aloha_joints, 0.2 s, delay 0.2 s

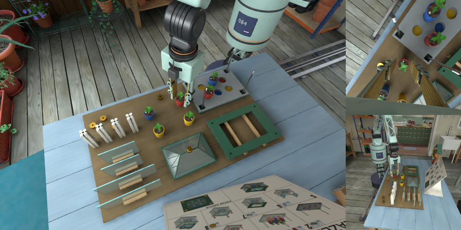R joints -5 48 99 0 33 1, 833 75 65, 0 0 -100, -8 100 0, 56. Torso joints 167. Base. Camera 1188 348 680, -38 -34 -86, -66 75 -1
[-0.093, 0.841, 1.730, -0.002, 0.570, 0.015, 0.32, 0.167, 0.000, 0.000, 0.000]

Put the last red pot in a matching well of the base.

[-0.093, 0.840, 1.730, -0.002, 0.570, 0.015, 0.22, 0.167, 0.000, 0.000, 0.000]
